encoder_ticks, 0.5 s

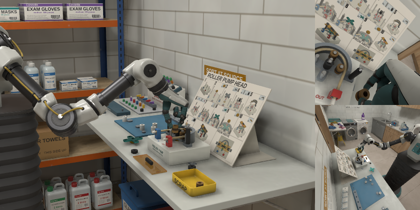R joints 32 35 92 28 -87 11, 549 -452 148, 0 0 -100, 98 -20 0, 7, tips 15 31 124, 15 61 125, 7 45 64, -10 41 57, -22 41 51. Torso joints 433. Base. Camera -99 -1665 554, 42 88 -24, 90 -43 0
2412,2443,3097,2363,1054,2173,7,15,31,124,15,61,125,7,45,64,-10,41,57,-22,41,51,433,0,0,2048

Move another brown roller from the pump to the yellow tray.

2423,2595,2841,2541,1235,2009,0,16,46,120,18,48,120,7,46,63,-11,42,56,-21,41,51,433,0,0,2048
